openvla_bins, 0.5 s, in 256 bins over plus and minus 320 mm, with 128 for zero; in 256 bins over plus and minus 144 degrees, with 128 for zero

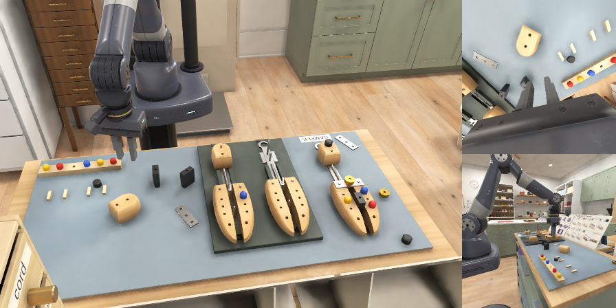R -257 1 979, -1 77 64, -99 -9 10, 24. Base. Camera 766, 1 -77 -64

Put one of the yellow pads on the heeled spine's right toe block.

73 119 138 128 139 137 55 128 128 128
